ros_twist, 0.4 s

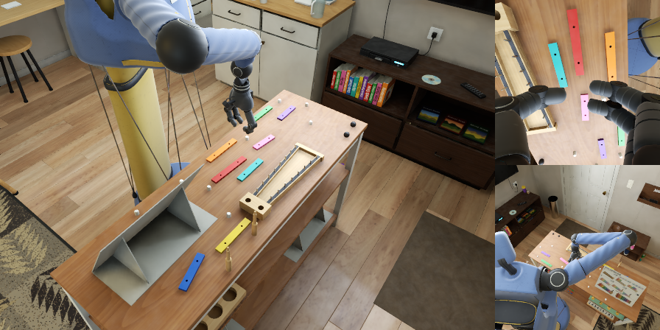R 466 -308 193, -1 -1 -100, -74 67 0, 31, tips 0 -27 159, 15 26 160, -15 26 160. Base. Camera 700 -1465 1131, -13 71 -70, 98 18 1

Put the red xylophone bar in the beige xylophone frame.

twist: {linear: {x: -0.065, y: -0.088, z: -0.146}, angular: {x: -0.01, y: 0.00, z: 0.26}}
gripper: {position: 0.031}
thumb: {thumb_x: 0.000, thumb_y: 0.000, thumb_z: 0.000}
index: {index_x: 0.000, index_y: 0.000, index_z: 0.000}
middle: {middle_x: 0.000, middle_y: 0.000, middle_z: 0.000}
cmd_vel: {linear: {x: 0.000, y: 0.000}, angular: {z: 0.000}}
